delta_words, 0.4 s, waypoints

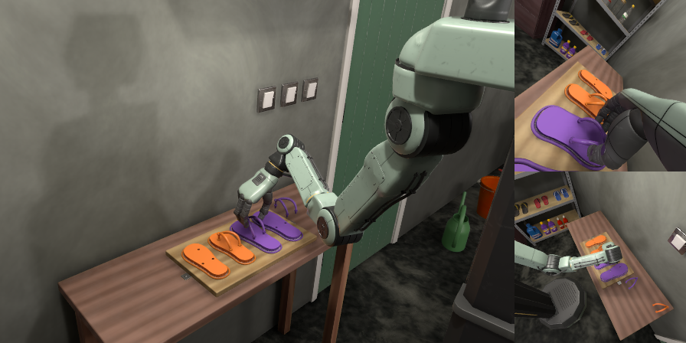R 24 736 1192, -7 99 13, -82 1 -57, 39, tips 20 25 148, 30 87 150, 8 79 150, -14 52 67. Camera 1616, 2 43 90, 100 -5 0

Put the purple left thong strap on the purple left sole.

R down 6 tipaway 0 open 1t500499500i501501500m500501500r500500500
